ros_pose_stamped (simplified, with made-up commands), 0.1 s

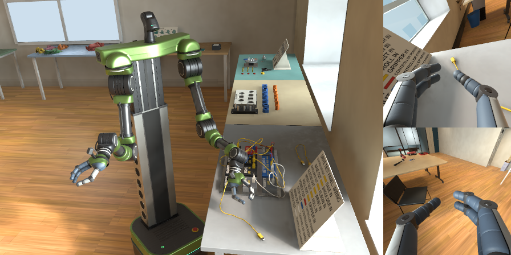R 463 -632 348, 16 -93 -34, -98 -20 8, 25, tips 0 -21 146, 12 20 147, -12 20 147. L 765 47 106, 89 -20 -41, -41 -75 -52, 24, tips 0 21 146, 12 -20 146, -12 -20 147. Base. Camera 1759 -886 1147, -76 49 -43, 57 82 -6
right_pose: {position: {x: 0.4635, y: -0.6318, z: 0.3485}, orientation: {x: 0.648, y: -0.501, z: 0.421, w: 0.389}}
right_gripper: {position: 0.0245}
right_thumb: {thumb_x: 0.0000, thumb_y: -0.0213, thumb_z: 0.1457}
right_index: {index_x: 0.0115, index_y: 0.0203, index_z: 0.1466}
right_middle: {middle_x: -0.0115, middle_y: 0.0204, middle_z: 0.1465}
left_pose: {position: {x: 0.7649, y: 0.0470, z: 0.1061}, orientation: {x: -0.767, y: 0.341, z: -0.533, w: 0.105}}
left_gripper: {position: 0.0238}
left_thumb: {thumb_x: 0.0000, thumb_y: 0.0208, thumb_z: 0.1457}
left_index: {index_x: 0.0115, index_y: -0.0201, index_z: 0.1464}
left_middle: {middle_x: -0.0115, middle_y: -0.0201, middle_z: 0.1466}
base: {forward: 0.0000, left: 0.0000, turn_left: 0.000}

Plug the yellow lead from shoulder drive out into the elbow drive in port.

right_pose: {position: {x: 0.4636, y: -0.6316, z: 0.3485}, orientation: {x: 0.648, y: -0.501, z: 0.421, w: 0.389}}
left_pose: {position: {x: 0.7638, y: 0.0444, z: 0.0983}, orientation: {x: -0.793, y: 0.318, z: -0.512, w: 0.089}}
left_gripper: {position: 0.0235}
left_thumb: {thumb_x: 0.0000, thumb_y: 0.0207, thumb_z: 0.1458}
left_index: {index_x: 0.0115, index_y: -0.0196, index_z: 0.1465}
left_middle: {middle_x: -0.0115, middle_y: -0.0204, middle_z: 0.1466}
